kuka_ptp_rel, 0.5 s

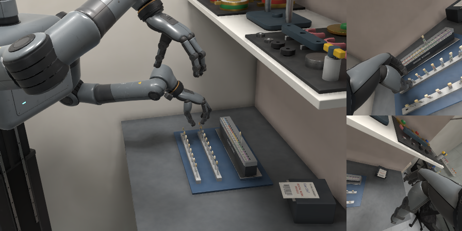R joints 96 33 -54 92 -116 102 -108, 496 95 469, 0 0 -100, 100 0 0, 96, tips 17 -13 122, 29 106 123, 6 107 125, -18 107 121. L joints -27 19 11 126 2 -64 34, 395 470 118, 9 5 -99, -81 -58 -10, 24, tips 23 -30 124, 25 -65 124, 6 -76 125, -15 -76 121. Torso joints 807. Base. Camera 890 -783 804, -38 81 -44, 91 41 -4

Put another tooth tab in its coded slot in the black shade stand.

R: PTP_REL {A1 -0.08, A2 -0.05, A3 -0.08, A4 -0.12, A5 -0.07, A6 -0.13, A7 -0.07}
L: PTP_REL {A1 -10.51, A2 -2.66, A3 2.34, A4 2.91, A5 2.57, A6 7.76, A7 -2.87}
L: GRIP(23.8)
